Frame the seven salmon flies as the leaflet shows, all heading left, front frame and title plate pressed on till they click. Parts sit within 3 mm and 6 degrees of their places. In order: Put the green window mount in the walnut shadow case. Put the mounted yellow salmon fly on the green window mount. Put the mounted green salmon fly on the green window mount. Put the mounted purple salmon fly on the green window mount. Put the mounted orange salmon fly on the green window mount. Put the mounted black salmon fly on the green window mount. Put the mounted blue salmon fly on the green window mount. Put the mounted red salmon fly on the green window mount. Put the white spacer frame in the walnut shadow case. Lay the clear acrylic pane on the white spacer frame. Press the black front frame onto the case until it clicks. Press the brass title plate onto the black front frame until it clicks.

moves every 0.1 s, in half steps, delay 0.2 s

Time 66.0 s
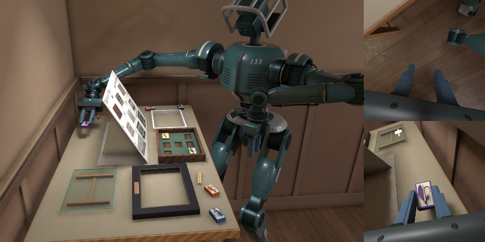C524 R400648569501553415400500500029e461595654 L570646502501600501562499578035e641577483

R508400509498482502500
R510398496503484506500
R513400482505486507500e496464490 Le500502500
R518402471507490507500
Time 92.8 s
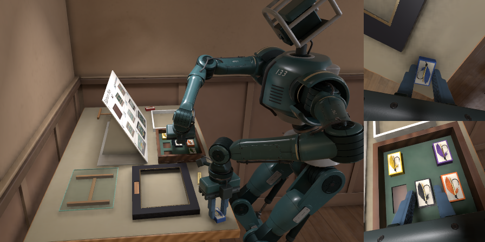C524 R503659548492577563599500513036e529585578 L532664439500600499592500539029e599587412

R500460500 L500460500
R495444517498500500500 L494438513502492500500
R485444545498498500500 L487430534500476500500
R471458574496496499500 L479442556500458500500
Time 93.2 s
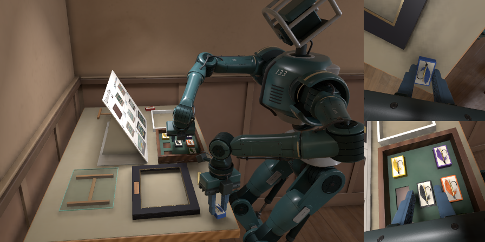C524 R502654548492577563599500513036e529582579 L532658439500600499592500540029e600586412

R464474593496494499500 L471464574500446500500e446476517
R462488601496494499500 L467482582500440500500
R462496603496494499500 L467492584500438500500
R462500603496496499500 L467498584502436502500
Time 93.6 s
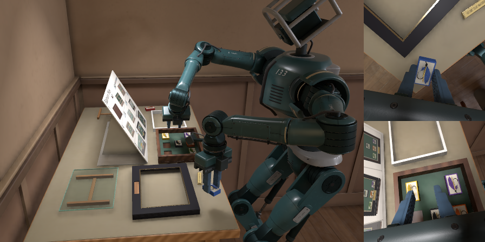C524 R496646565490579560599500516036e527574594 L527648452501600499574500567029e593582414

R462500603496496499500 L467500582500436502500
R462500603496494499500 L469502582500436500500e432486541
R460500604496494501500 L467500584500436502500
R462500603496494501500 L467500582500436502500
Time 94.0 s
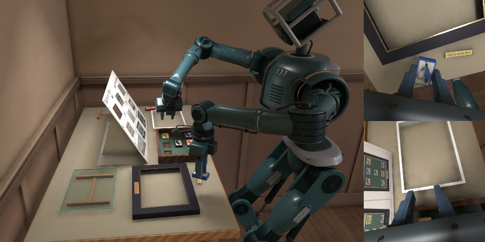C524 R488646587489582557598499520036e528571614 L520647470501600499535501594029e578580421

R462500603496494499500 L467500582500436502500
R462500603496494499500e525514569 L467500582500438502500
R462500603496494499500e527518565 L467500584502438502500
R462500603496494499500 L469500584502436500500
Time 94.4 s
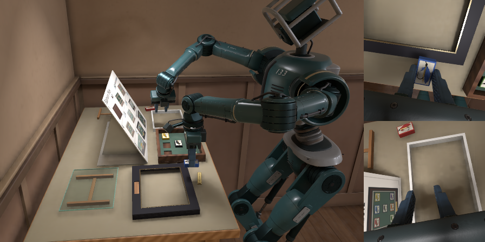C524 R479646609488584553597499524036e533571630 L513647488500600499488501599029e564578432

R462500603496494501500 L469500582500436500500
R462502603496496501500 L469500582500438502500
R462506603496496499500 L469500584500438502500e460492575
R463516595496494499500 L467500582500436502500
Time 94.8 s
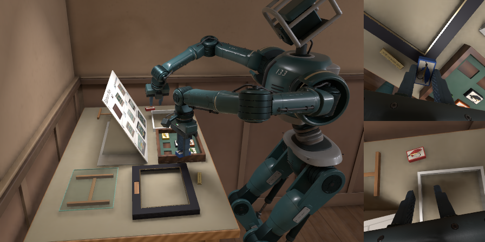C524 R471646632486586550596499528036e538574642 L506647506501600499444501583029e552577446

R467534586496494501500 L467500582500436502500
R474542565496496501500 L467502582500438502500
R486544537 L467504584500438502500
R494532511 L469506582502438502500
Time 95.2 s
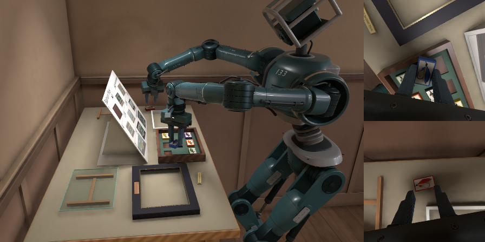C524 R463651652486588546595499532036e540579647 L499647524500600499413501548029e544577463

R498516502 L470512580502438502500
L473520569500446502500
L480534552500460502500
L487536531500476502500
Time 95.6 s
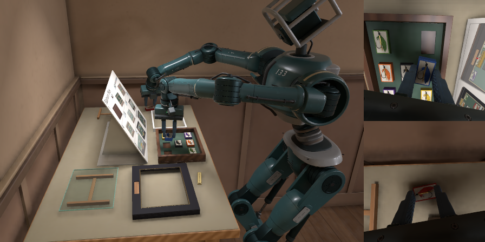C524 R462657654486588545595499532036e539583646 L493650542501600499400501504029e540579482

L494532511
L498522502
hold
hold
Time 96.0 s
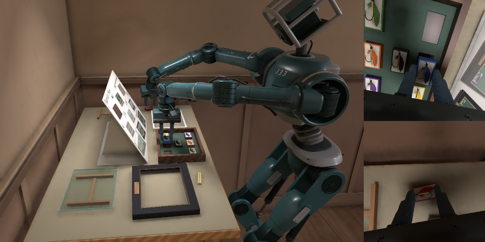C524 R462657654486588545595499532036e540583646 L490657547500600499401500489029e539585493

hold
R500500500500500500527
hold
hold
hold
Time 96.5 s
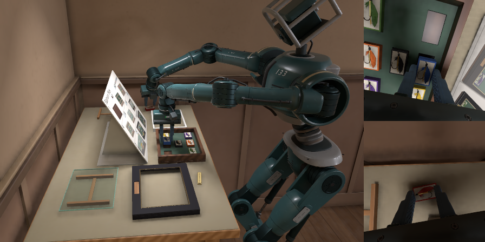C524 R462657654486588545595499532038e540583646 L490657547500600499401500489029e539585493

hold
hold
R500502500 L500504500500500498500
R502506498 L502512500502500498500
